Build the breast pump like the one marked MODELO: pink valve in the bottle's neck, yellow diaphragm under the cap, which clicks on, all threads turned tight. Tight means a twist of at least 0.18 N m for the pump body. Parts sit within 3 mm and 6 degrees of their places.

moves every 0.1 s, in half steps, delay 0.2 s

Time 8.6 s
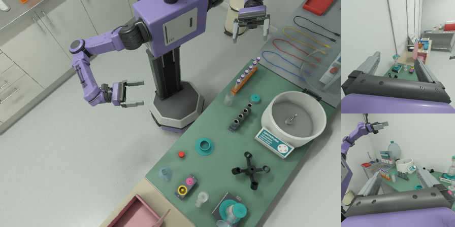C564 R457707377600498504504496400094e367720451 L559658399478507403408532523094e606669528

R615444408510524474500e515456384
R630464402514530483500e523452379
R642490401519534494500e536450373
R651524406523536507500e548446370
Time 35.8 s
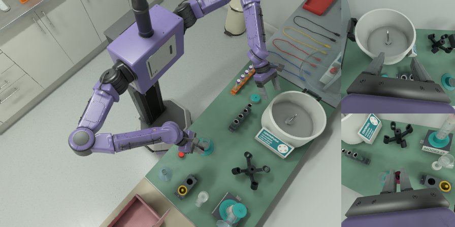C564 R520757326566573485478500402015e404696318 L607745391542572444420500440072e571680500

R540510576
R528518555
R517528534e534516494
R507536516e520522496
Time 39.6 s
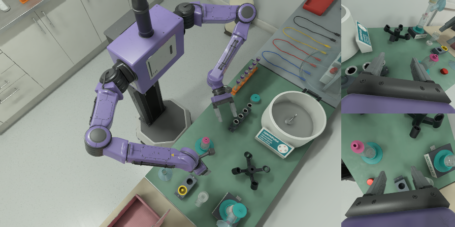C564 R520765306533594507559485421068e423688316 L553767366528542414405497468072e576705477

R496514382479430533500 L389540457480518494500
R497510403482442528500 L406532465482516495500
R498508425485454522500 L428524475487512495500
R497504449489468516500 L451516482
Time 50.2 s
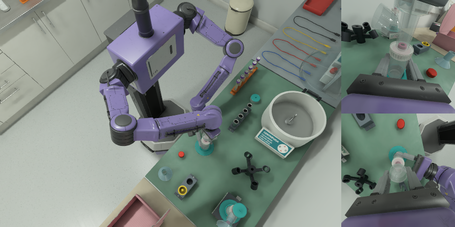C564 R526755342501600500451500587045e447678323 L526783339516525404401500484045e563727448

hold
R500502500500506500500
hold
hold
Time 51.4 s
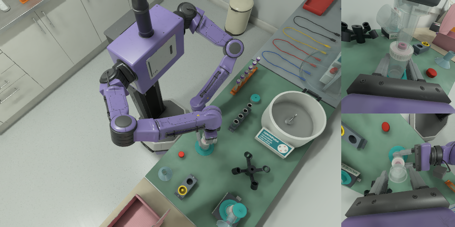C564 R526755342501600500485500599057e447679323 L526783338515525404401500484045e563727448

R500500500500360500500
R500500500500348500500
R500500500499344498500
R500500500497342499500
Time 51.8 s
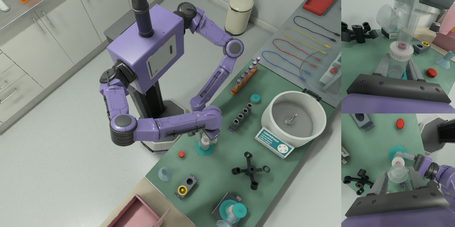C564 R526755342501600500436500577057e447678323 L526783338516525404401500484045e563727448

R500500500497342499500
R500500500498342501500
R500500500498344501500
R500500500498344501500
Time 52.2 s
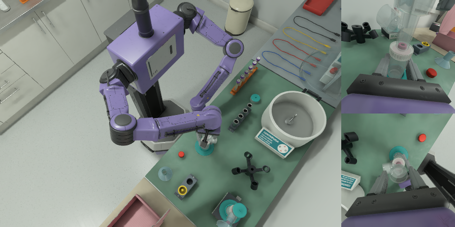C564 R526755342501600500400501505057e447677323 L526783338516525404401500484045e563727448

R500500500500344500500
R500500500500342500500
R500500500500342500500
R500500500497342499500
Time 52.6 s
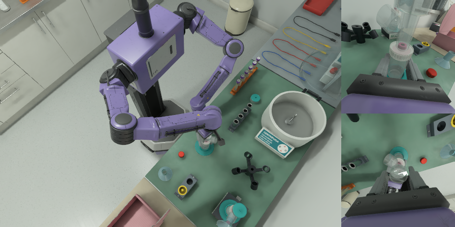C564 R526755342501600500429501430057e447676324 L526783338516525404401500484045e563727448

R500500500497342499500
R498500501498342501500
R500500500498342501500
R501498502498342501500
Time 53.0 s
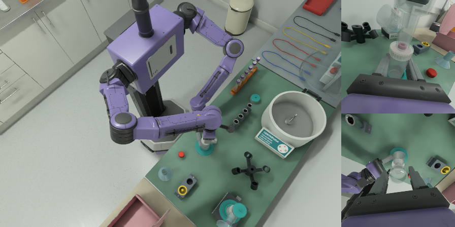C564 R526755342501600500504500400057e447676324 L526783338516525404401500484045e563727448

R501498502500342500500
R501498502500342500500
R500500500500342500500
R500500500498342501500
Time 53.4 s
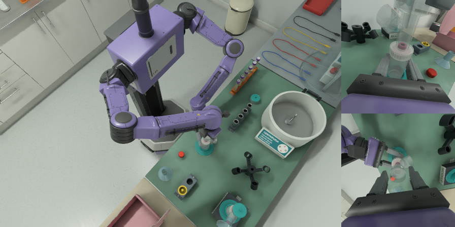C564 R526755342501600500577499436057e447675324 L526783338516525404401500484045e563727448

R500500500498344501500
R500500500498344501500
R500500500498344501500
R500500500500368500500
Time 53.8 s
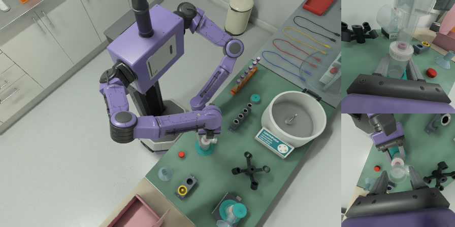C564 R526755342501600500599499513057e447675324 L526783338516525404401500484045e563727448

R500500500500410500500
hold
hold
hold
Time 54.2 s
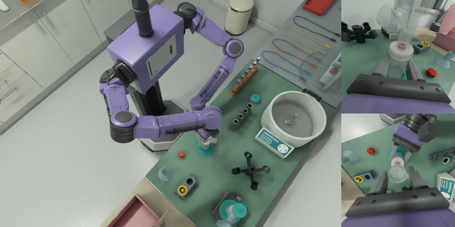C564 R526755342501600500571499571057e448675324 L526783338516525404401500484045e563727448

hold
hold
R500500500500500500484
hold
hold
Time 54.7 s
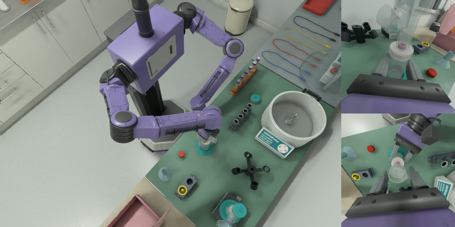C564 R526755342501600500567499574057e448675324 L526783338516525404401500484045e563727448

hold
hold
R500502500
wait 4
R500504500500508500500
R500502500500544500500
R500502500500586500500
R500502500500622500500
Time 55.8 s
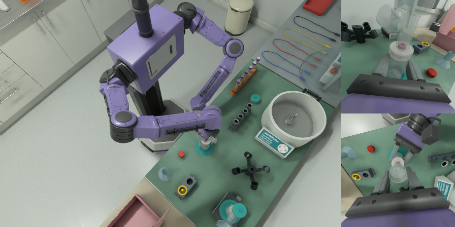C564 R526755342501600500569499573045e448675324 L526783339516525404401500484045e563727448

R500502500502640499500
R500504500502648499500
R500502500502648499500
R501502502502650499500
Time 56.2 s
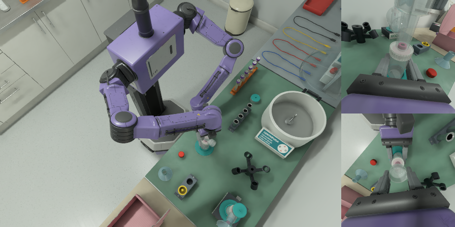C564 R526755342501600499598499522045e448675324 L526783339516525404401500484045e563727448

R501502502502650499500
R501504502502650499500
R501504502502650499500
R501502502502650499500
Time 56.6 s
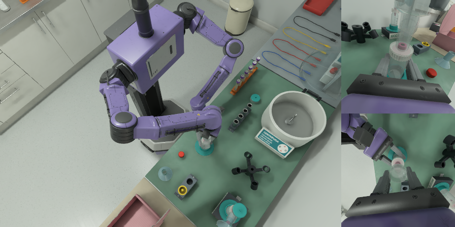C564 R526755342501600499584499446045e448675324 L526783339516525404401500484045e563727448

R501504502502650499500
R501504502502648499500
R501504502504648498500
R500504500504650498500
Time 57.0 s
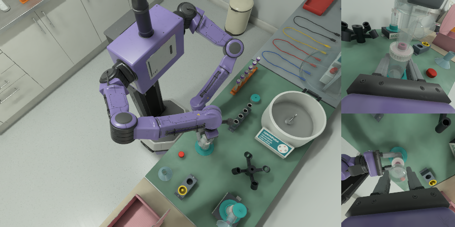C564 R526755342501600499521499402045e448676324 L526783339516525404401500484045e563727448

R500504500504650498500
R503504501504650498500
R503504501502650499500
R503504501502650499500
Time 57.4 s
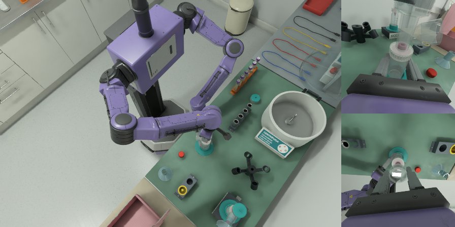C564 R526755342501600499446500416045e447677323 L526783338516525404401500484045e563727448

R503502501502650499500
R502504499503650497500
R502504499503650497500
R502504499501650497500
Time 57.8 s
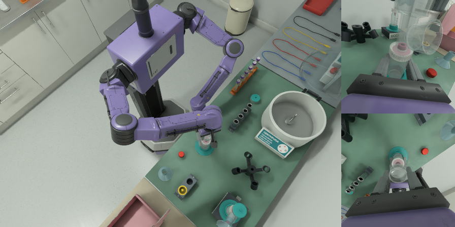C564 R526756342500600499402500479045e448678323 L526783339516525404401500484045e563727448

R502502499501646497500
R502502499501634497500
R502502499501618497500
R500502500501596497500
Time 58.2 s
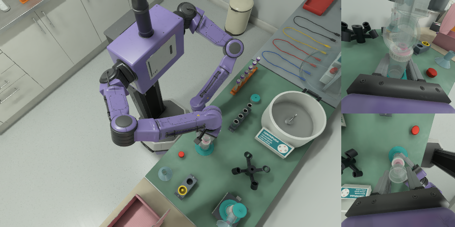C564 R526756342500600500416500554045e447679323 L526783339516525404401501484045e563727448

R500502500501574497500
R500502500500550500500
hold
hold
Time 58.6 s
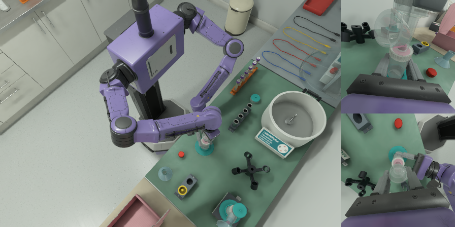C564 R526756342501600500451500587045e447680322 L526783338514525404401500485045e563727448

hold
hold
hold
R500500500500502500521 L502500499500498500530
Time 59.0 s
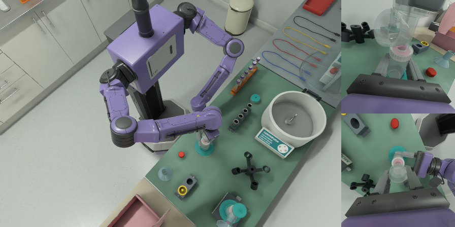C564 R526756342501600500458500591045e447680322 L526783339514525404401500486046e563727448

hold
R500500500
hold
R498488501 L497496512
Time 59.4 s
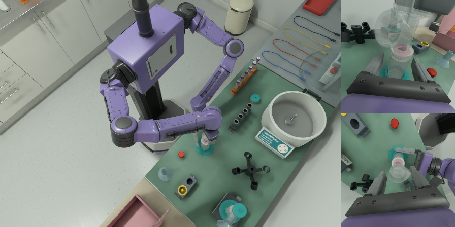C564 R526756342501600500458500591066e447680322 L526783338515525404401500485076e563727448

R498468501 L495488533
R495448493496492500500 L494480557501498502500
R487436480489476500500 L497474578503494503500
R471434458482456499500 L509474590507490506500
R456440434473440499500 L526476594513484510500
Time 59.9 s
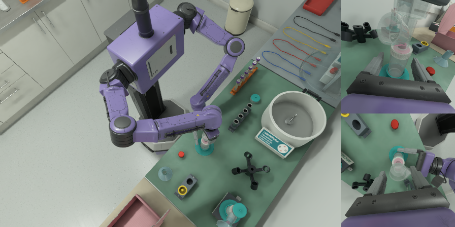C564 R526753342501600500458501591066e446679322 L526782342515525404401500485076e565726450

R442450412469426498500 L551482596519476514500
R431462397463416501500 L574486599523470518500
R427472388461412502500 L592490602527466521500
R425480389461412500500 L605492605530464524500
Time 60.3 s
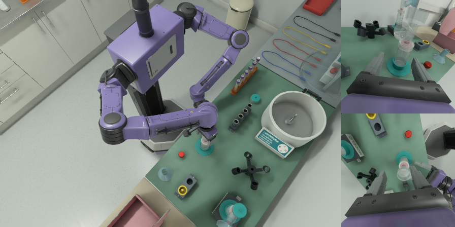C564 R521743334504599489436511576066e438673323 L529778356520531407403497478076e570722459

R430488395463416501500 L614490605530462524500
R437496405465424500500 L617490604530462524500
R446508417470432500500 L619488598530462524500e509442612
R453518427471438499500 L622486595531462526500e500444605
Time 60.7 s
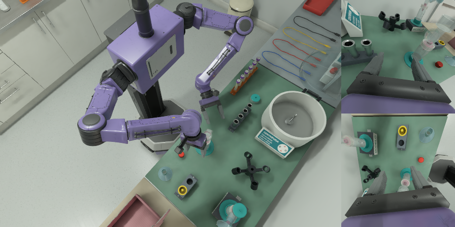C564 R510739317513595473410523536066e420672321 L543777371531547417409491460076e575713474

R458532433474438500500 L624484594533460525500e495450603
R459544437471438499500 L625482592533460525500
R463556440471436499500 L625482592532460523500
R464568444470432500500 L623484588530462524500
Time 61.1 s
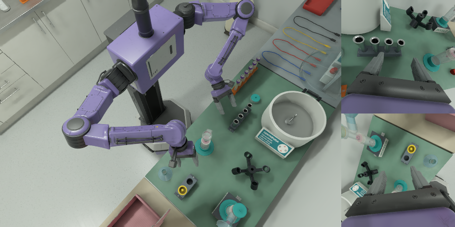C564 R502741304525590465403526499066e405679321 L561775386539563433420488441076e576705490

R466580447469428498500 L619488583530464524500
R469592450467424499500 L610494576527466523500
R472602456464420498500 L601500567524470520500
R473610459462416499500 L591510558521472517500
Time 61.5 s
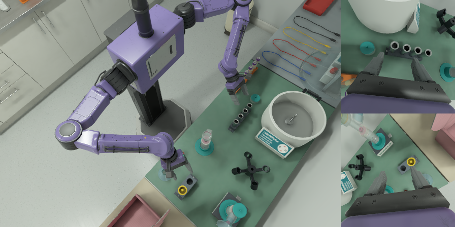C564 R496751295538585463411523461066e393690323 L580772400542578453435490425076e573699502

R475610463462418499500 L580518548520476515500
R478602470467424499500 L566528537516478512500
R482586475471436498500 L552538525516480512500
R485566480478450499500 L540552517516482511500
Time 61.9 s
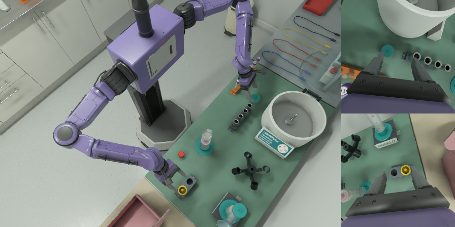C564 R492767289554578468436513424066e385702327 L595773410539587469448493415076e572697506

R489544485484466498500 L530558509516484511500
R493524490 L519556503512486508500
L510544498507490506500
L504526498503494503500
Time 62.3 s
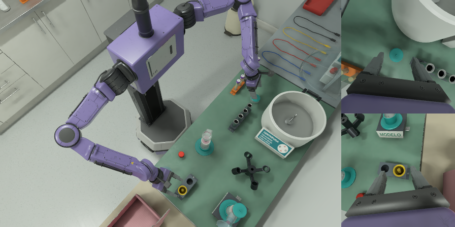C564 R490779285563574476462502407066e384703327 L602780413536591481457498410076e574697501

hold
hold
hold
hold
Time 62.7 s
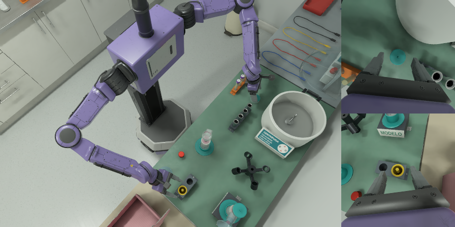C564 R490780284564573476466500406066e385703326 L603786413535593485461500408076e575698496

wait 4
R501500502
hold
hold
R501500502
hold
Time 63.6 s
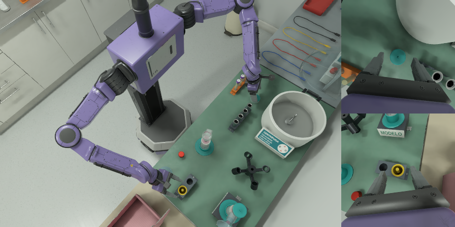C564 R490780285564573476465500406066e385703326 L603786413535593485462500408076e575699496

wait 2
R510510498500500500470
R520520496
R529532492
R535538491 L500502500
R536536493
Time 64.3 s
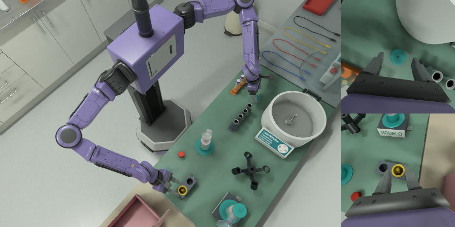C564 R491781285564573476465500406036e387701325 L603786413535593485462500408076e575699496

R531530495
R519520498
hold
hold
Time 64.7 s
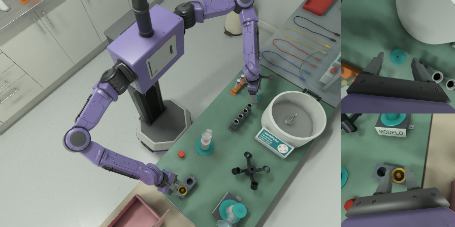C564 R496787283564573477465500406036e397697320 L603786413535593485462500408076e575699496

hold
hold
hold
hold
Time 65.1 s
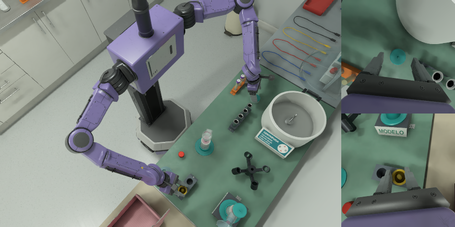C564 R497788283564573476465500406036e399697320 L603786413535593485462500408076e575699496

R500500500498500501473
hold
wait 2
R500488500
R500470500
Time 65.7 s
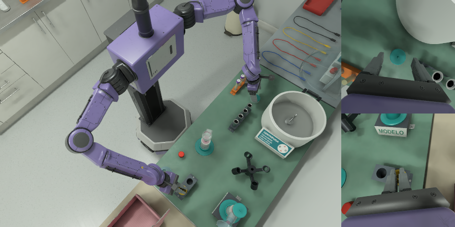C564 R497788283564573476465499406011e399698320 L603786413535593485462500408076e575699496

R502448505
R506430515
R513422534
R521422554500502500500
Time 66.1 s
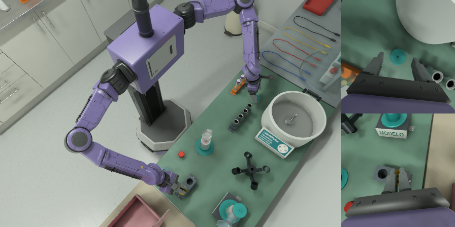C564 R497785283564573476465499406011e397697320 L603786413535593485462500408076e575699496

R528424575
R534422592500504500500
R538418601500504500500
R540414607500504500500
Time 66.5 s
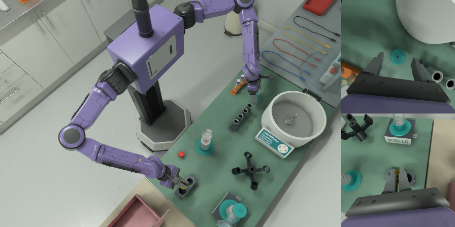C564 R500773290564573476465499406011e391697323 L603786413535593485462500408076e575699496

R541414609500504500500
R541414609500504500500
R540418607500504500500
R539418605500504500500
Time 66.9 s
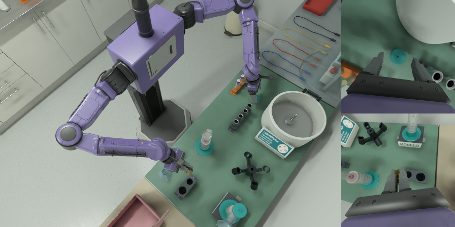C564 R505760306563573474463499407011e391695323 L603786413535593485462500408076e575699496

R537424600500504500500
R532432589
R526444574500502500500
R520458557
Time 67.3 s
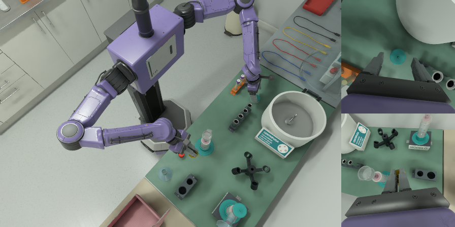C564 R512748322562573472460499408011e397687322 L603786413535593485462500408076e575699496

R512472538502502499500
R507484521
hold
hold
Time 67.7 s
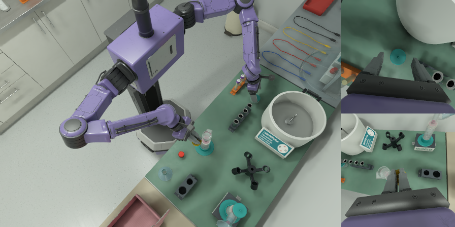C564 R515740332562573472459499409011e404679322 L603786413535593485462500408076e575699496

hold
hold
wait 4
R520500511
R539500524
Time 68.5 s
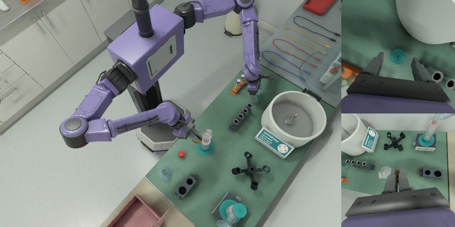C564 R515739333562573472459500409011e404679322 L603786413535593485462500408076e575699496

R562502538
R573506547
R561518541
R541528530
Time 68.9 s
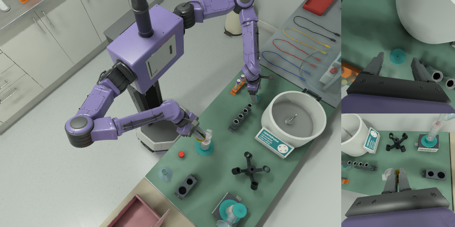C564 R521739336562573472459500409011e411675321 L603786413535593485462500408076e575699496

R520538515
R508540508
R501540502
R501536502
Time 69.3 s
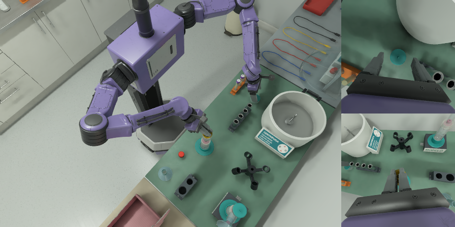C564 R528743341562573472459500409011e423672321 L603786413535593485462500408076e575699496

R500526500
L500500500
hold
hold
